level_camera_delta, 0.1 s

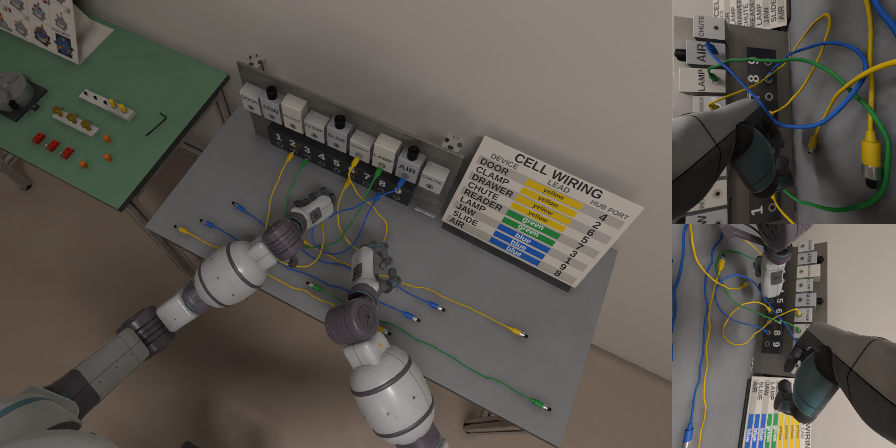R 136 1060 385, 73 61 32, -35 -7 93, 6, tips 24 39 133, 26 77 135, 9 54 93. L -79 1208 649, -25 61 75, -93 7 -37, 6, tips 24 -39 133, 27 -78 136, 9 -54 93. Base. Camera 1279, 0 91 42, 100 0 0

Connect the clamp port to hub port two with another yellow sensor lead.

R525499485500498501499t500501500i500500500m500501500 L512518497500500500501t500500500m500500500 B500500500
